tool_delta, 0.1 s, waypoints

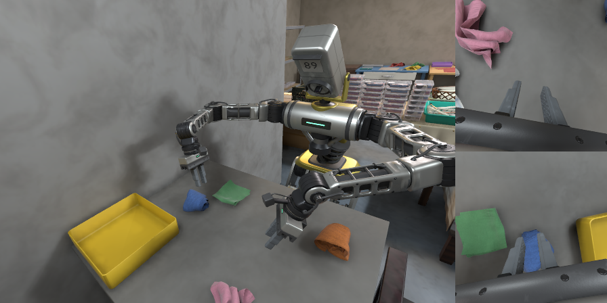R -147 491 717, 15 96 -22, -62 -8 -78, 22. L 78 521 452, -49 87 8, 18 1 98, 34. Base. Camera 637, -4 45 89, 100 8 0

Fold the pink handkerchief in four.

R500500500501499500501 L492472506509506485500 B500500500
